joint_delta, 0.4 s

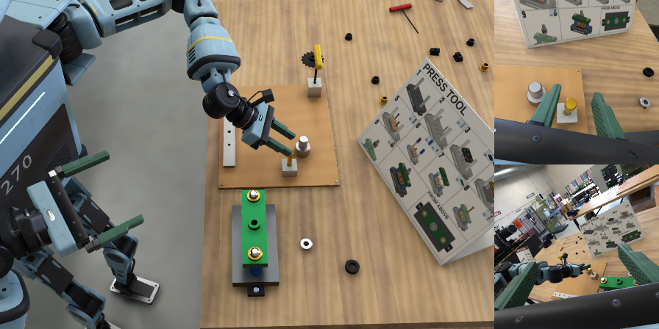R joints 61 31 -16 137 -114 68 36, 410 -86 454, 55 83 -9, 77 -55 -33, 110. L joints 105 59 -118 113 22 -57 -84, 561 341 127, 79 15 -60, 18 -98 0, 44. Torso joints 502. Base. Camera 771 -382 1102, -24 52 -82, 93 38 -3

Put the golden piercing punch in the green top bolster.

L491504499497480513505500 B500500500
